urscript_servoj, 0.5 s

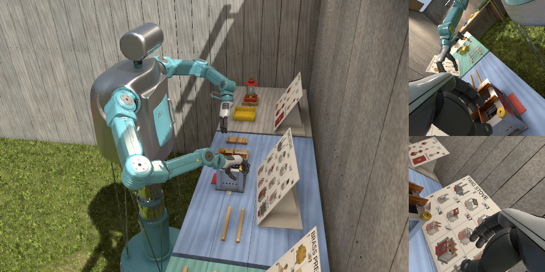R joints 49 57 -70 111 33 -30 36, 495 -171 203, 28 19 -94, 77 54 34, 32, tips 16 23 124, 24 71 125, 6 70 125. L joints 61 61 -73 115 98 -52 -43, 382 170 232, 5 -8 -100, -9 99 -8, 30, tips 15 -24 124, 24 -69 125, 7 -69 125. Torso joints 441. Base. Camera 613 -1352 1073, -19 85 -50, 98 20 -3
servoj([0.8616, 0.9894, -1.2199, 1.9387, 0.5765, -0.5235, 0.6227]) # right
rq_move(169) # right
set_thumb([0.016, 0.023, 0.124]) # right
set_index([0.024, 0.071, 0.125]) # right
set_middle([0.006, 0.070, 0.125]) # right
servoj([1.0730, 1.0666, -1.2660, 2.0044, 1.7045, -0.9122, -0.7537]) # left
rq_move(176) # left
set_thumb([0.015, -0.024, 0.124]) # left
set_index([0.024, -0.069, 0.125]) # left
set_middle([0.007, -0.069, 0.125]) # left
set_torso([0.441])
set_base([0.000, 0.000, 0.0000])

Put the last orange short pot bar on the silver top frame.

halt
